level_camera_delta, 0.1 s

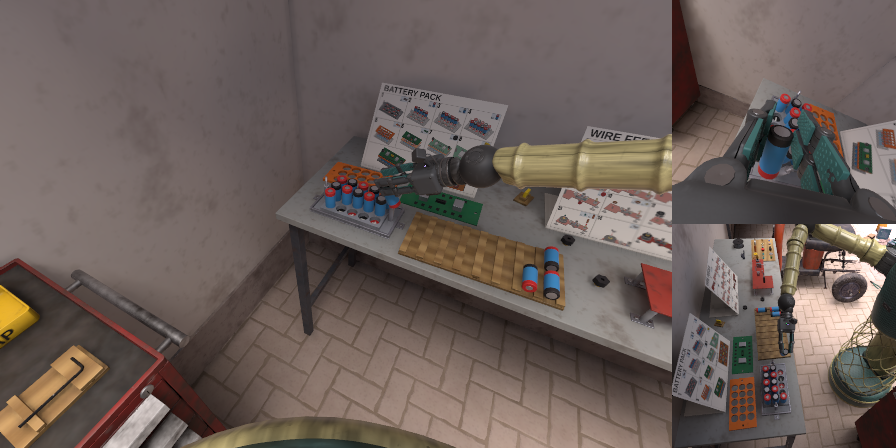R 131 471 659, -72 50 48, 47 -16 87, 31. Base. Camera 668, 0 68 73, 100 0 0

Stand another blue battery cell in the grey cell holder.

R462498526513525512489 B500500500
